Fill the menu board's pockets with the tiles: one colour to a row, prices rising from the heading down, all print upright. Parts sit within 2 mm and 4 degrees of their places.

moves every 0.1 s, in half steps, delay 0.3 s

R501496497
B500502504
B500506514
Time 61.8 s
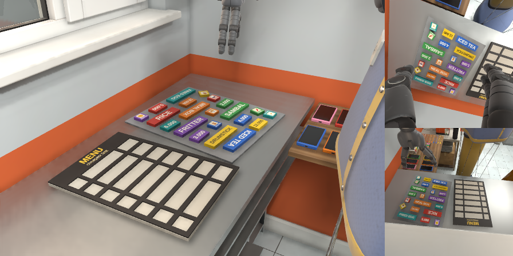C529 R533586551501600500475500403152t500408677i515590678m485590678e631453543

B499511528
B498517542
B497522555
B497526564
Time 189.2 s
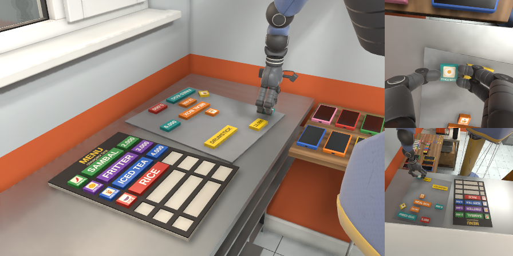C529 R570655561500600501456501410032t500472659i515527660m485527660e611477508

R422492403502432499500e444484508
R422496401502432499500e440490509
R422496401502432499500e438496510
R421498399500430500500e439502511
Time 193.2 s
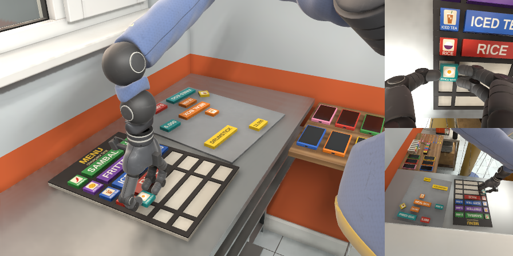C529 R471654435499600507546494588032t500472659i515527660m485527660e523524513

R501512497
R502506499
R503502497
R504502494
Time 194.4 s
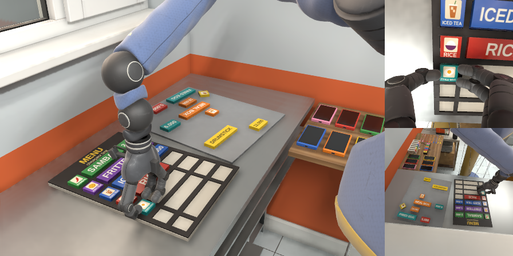C529 R471660434501600502547498588032t500472659i515527660m485527660e523525513

R502490499t500499500i500501500m500501500
R502482499t500498500i500502500m500502500
R503474503t500497500i500503500m500503500
R504466511500504500500i500502500m500502500
R507464529500510500500
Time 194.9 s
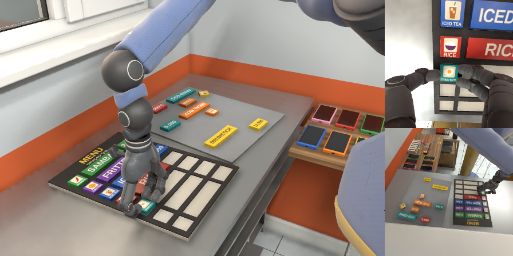C529 R471659435501600502547498588032t500472659i515527660m485527660e523524513

R508466550500514500500
R511472572500520500500
R513478592500526500500e563430511
R515482611500532500500
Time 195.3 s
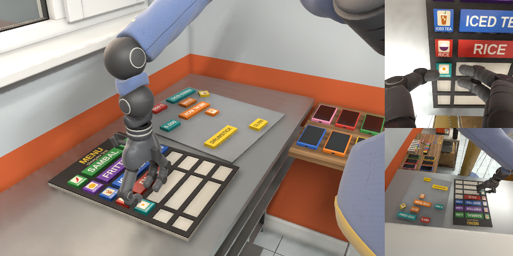C529 R471653439501600502551498586037t500469659i515529660m485529660e527519514

R514486622501536502500
R517490629501536502500
R517494629501536502500
R515496632501538502500e552454500
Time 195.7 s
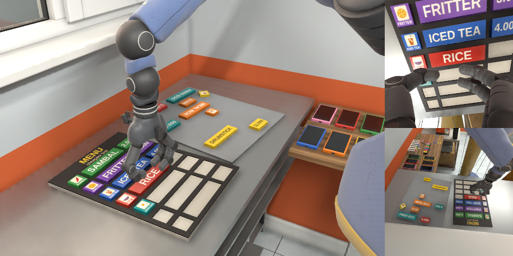C529 R473649460501600502567498574037t500469659i515529660m485529660e539504517

R517496631501538502500
R517496629501536502500
R517496629500536500500
R516496627500536500500e519490500
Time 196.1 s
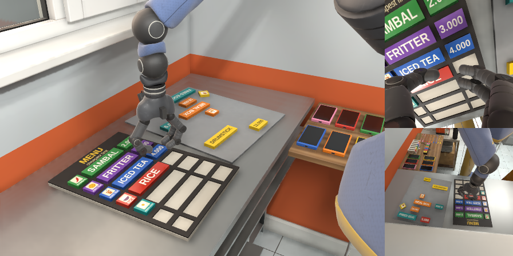C529 R476648487501600501585499553037t500469659i515529660m485529660e551491517

R516496627501536502500e520498502
R517496629501536502500e513502502
R517496629503538501500e501508502
R516496627503538501500e495516504
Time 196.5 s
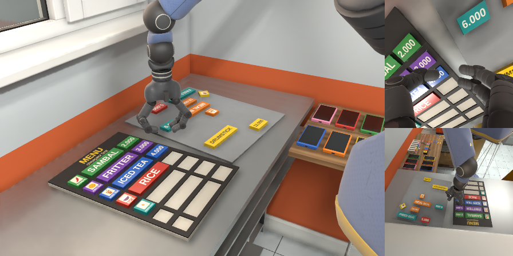C529 R479648514501600500596499529037t500469659i515529660m485529660e557485516

R516496627503536501500e491522505
R517496629501536502500e487528506
R517498629500536500500e479536507
R516496627502536499500
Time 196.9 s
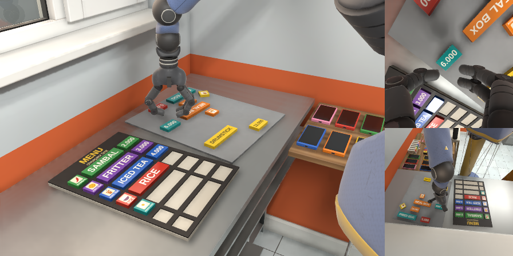C529 R482648542501600500600499502037t500469659i515529660m485529660e560485516

R514496628503538501500
R516498627503538501500
R516500627503536501500
R515506617502532499500
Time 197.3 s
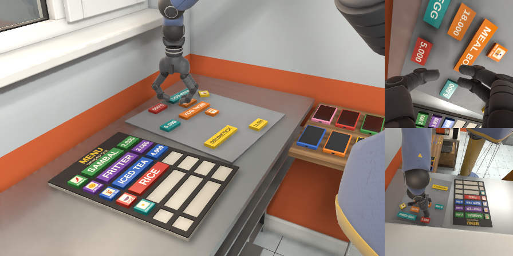C529 R485648570501600499597499476037t500469659i515529660m485529660e557490517

R513510605502530499500
R510512583503524501500
R508512565503520501500
R507510542504514499500
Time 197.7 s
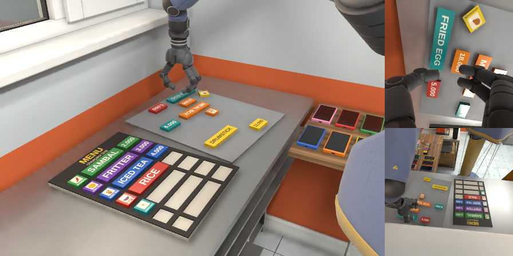C529 R488649596500600499588499452037t500469659i515529660m485529660e549500518

R504510524502508499500
R503504510
hold
hold
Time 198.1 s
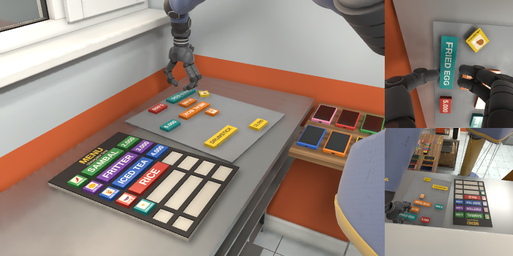C529 R489652608500600499581499441037t500469659i515529660m485529660e541510518

hold
hold
hold
hold
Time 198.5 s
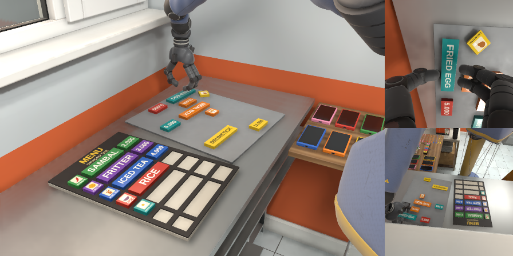C529 R490653609500600500581500441037t500469659i515529660m485529660e540512518

R501496496
hold
R501496497
hold
R501498497
R503506497
R503516495
R503524495
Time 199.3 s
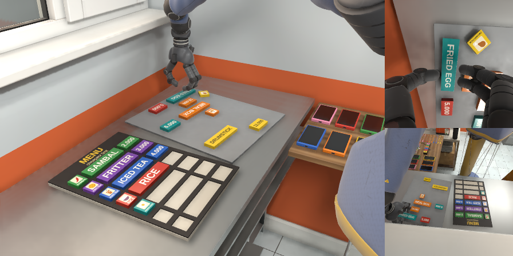C529 R489653609500600500581500441037t500469659i515529660m485529660e539512518

R501526496
R501522496
R501516497
R504506499
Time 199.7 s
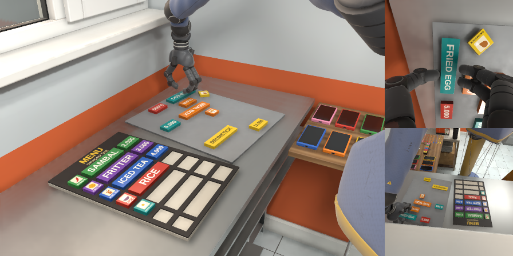C529 R489656609500600500580500441037t500469659i515529660m485529660e538514518

R503500497
hold
hold
Rt500505500i500496500m500496500
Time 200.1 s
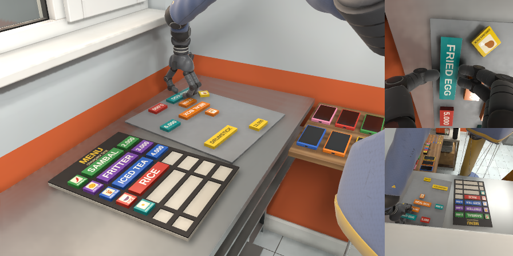C529 R489661609500600499581500441037t500469659i515529660m485529660e537517517

Rt500506500i500495500m500495500
Ri500495500m500495500
Rt500500499i500499499m500500499
Rt500502498i500498499m500498499
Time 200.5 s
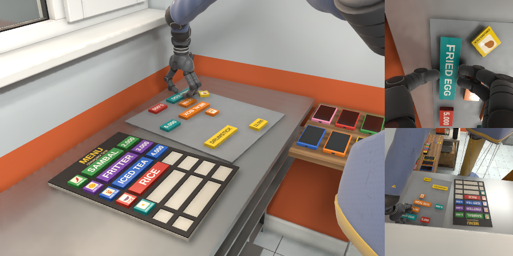C529 R489661609500600500581500441033t500472659i515528660m485528660e537517517

Rt500504497i500496498m500497498
R501494497t500505498
R501488497t500506498i500495499m500496499
R503480497
R503474491502504499500t500506497
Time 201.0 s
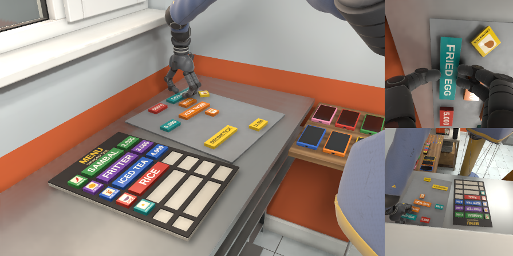C529 R489661609500600500581500441032t500472659i515527660m485526660e537517517

R503472482501510502500i500495498m500495498
R500472468501518502500e516494503
R499476452500526500500e525490505
R497480427498538501500e535484505
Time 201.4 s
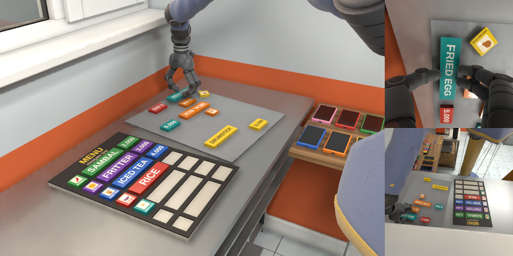C529 R489658609500600500580500440032t500472659i515527660m485526660e538514518

R500486408498550501500
R499486393499560503500
R498490383498566501500
R495494375496570501500e558500504
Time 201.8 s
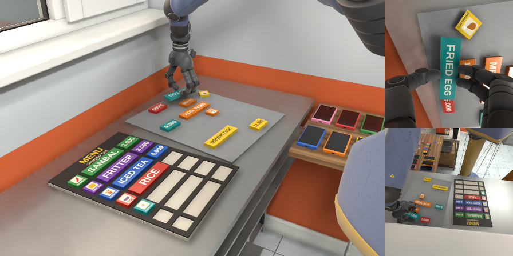C529 R489654599500600501567501426032t500472659i515527660m485526660e548507519

R493496374496570501500
R495498373496570501500
R495498375496570501500
R495498375496570501500e532518502
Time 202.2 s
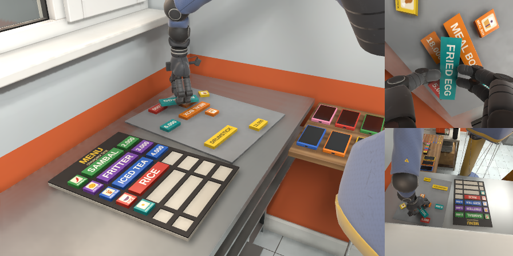C529 R488652576499600502527502404032t500472659i515526660m485526660e564501520

R495498373494570502500e530524503
R495498375494568502500e524524503
R495498375496568501500e511522503
R493498376496570501500e505522503
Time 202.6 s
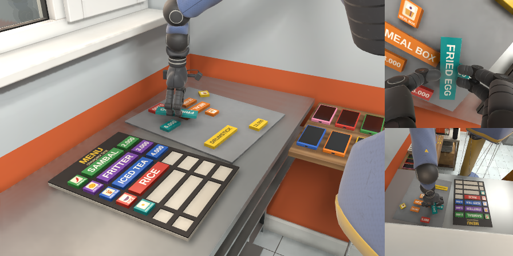C529 R487652550498600502477502403032t500472659i515526660m485526660e575502520

R493498376494570502500e499524503
R493498376494570502500e490526503
R496498377496568501500e484524503
R495498375496570501500e476524504
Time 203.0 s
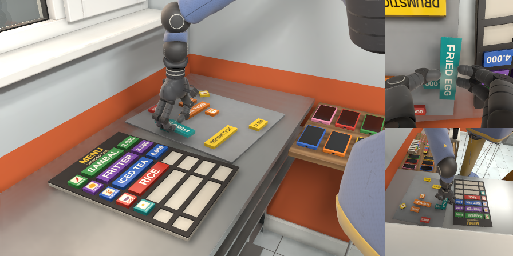C529 R486652524497600502433500426032t500472659i515526660m485526660e580506521

R495498375494570502500e472524503
R493498376494570502500e459524503
R496500377494568502500e450524501
R494498384496564501500e444520501
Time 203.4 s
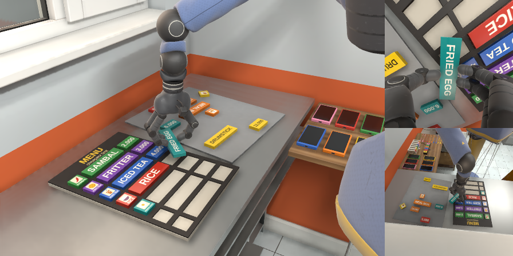C529 R485653499496600502405497468032t500472659i515526660m485526660e578511521

R498500398496558501500e443520500
R498500416496548501500e451514499
R499500433496536501500e460510498
R500498454496524501500e472510498
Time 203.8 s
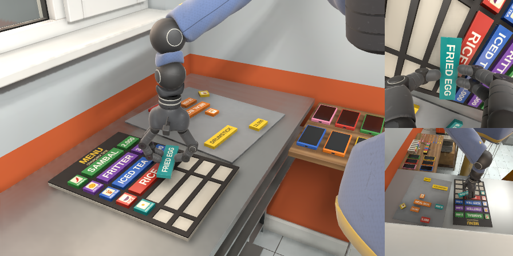C529 R483653474495600502401495516032t500472659i515526660m485526660e569515522

R500498473498516501500
R500498487
hold
hold
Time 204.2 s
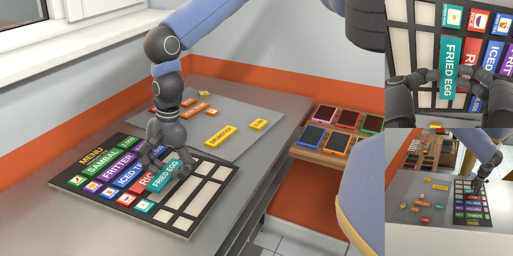C529 R483653460495600502410494543032t500472659i515526660m485526660e560517521

hold
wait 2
R504496499
hold
hold
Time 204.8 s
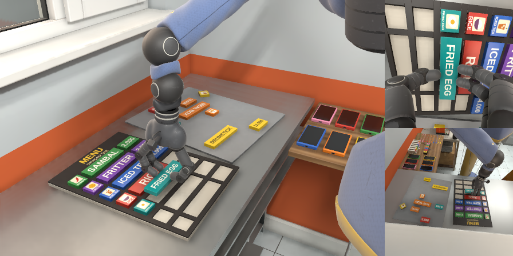C529 R482654458495600502411495546032t500472659i515526660m485526660e559518521

hold
R504506499
R506514498501500502500
R506518498
R503514497
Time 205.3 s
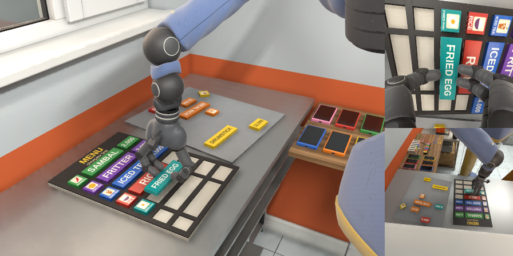C529 R483654458495600502411495546032t500472659i515526660m485526660e559518521

R501510497
R502506499
R504504501
R506502500499502498500
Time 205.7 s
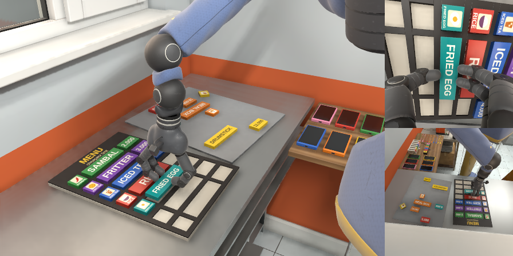C529 R483658458494600502411494546032t500472659i515526660m485526660e557518521

R504500501498502494500
R499502498498500492500
R499502498498500494500
hold
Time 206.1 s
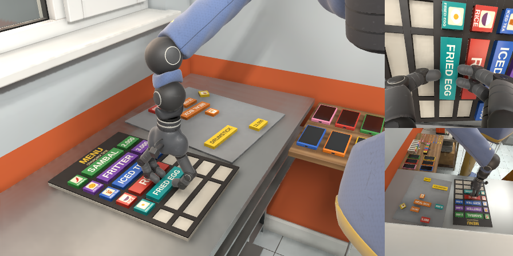C529 R484659458495600502411495546032t500472659i515526660m485527660e557518521

hold
Rt500505498i500496499m500497499
R502496499t500502500i500499500m500499500
R502490499t500499500i500501500m500501500
R502482499t500497500i500502500m500502500
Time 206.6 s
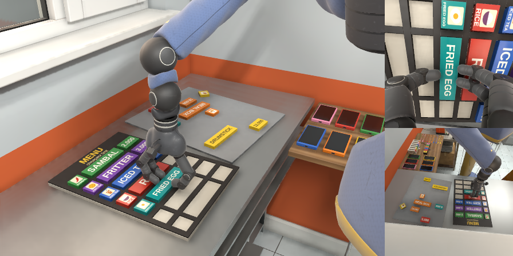C529 R483660458498600500411498546032t500472659i515526660m485527660e554519521

R503472503i500503500m500503500
R503466510
R502464527e532498502
R500466544500502500500e540498502
R501472567499504498500e551496502
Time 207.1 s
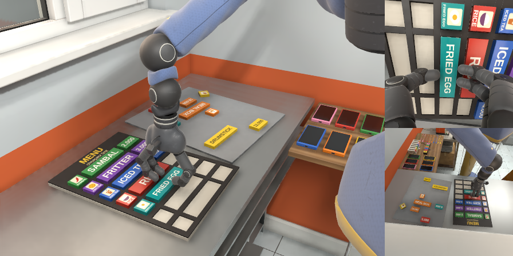C529 R483657459498600500411498546036t500470659i515528661m485528660e556518521

R501478588500506500500
R500482605500506500500
R501488613502506499500e546488500
R499492620502506499500e537494498
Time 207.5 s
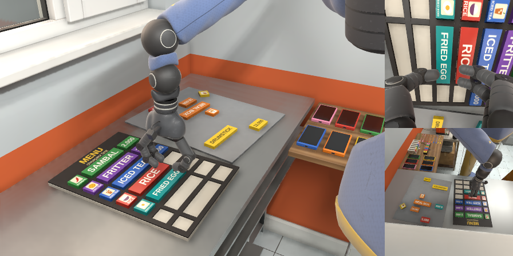C529 R483651468499600500412499548038t500469659i515529661m485530660e565517522

R496494619502506499500e529498499
R499496620502506499500
R496496619501506502500
R498500618501506502500e502498499
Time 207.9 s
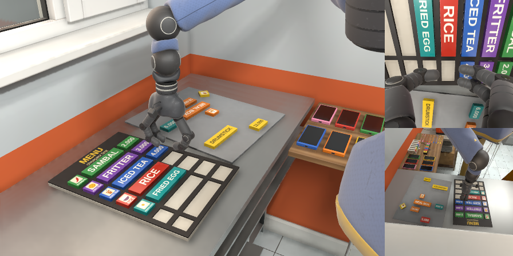C529 R483648491499600500414500551038t500469659i515529661m485530660e576514521

R498502616503506501500e498504501
R497506608503506501500e484504501
R499510595502506499500e475506502
R498510578e475506502
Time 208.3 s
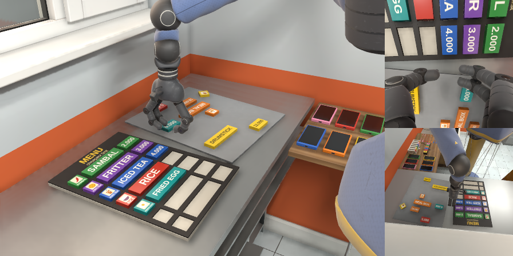C529 R482648517500600499417500555038t500469659i515529661m485530660e580513521

R501514561502504499500
R501512542
R499508523
R501504508503500501500
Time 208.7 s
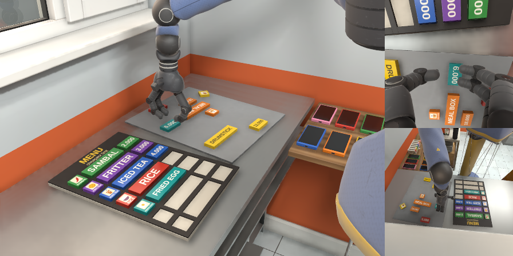C529 R481651538500600499419501558038t500469659i515530661m485530660e577513521

hold
hold
hold
hold
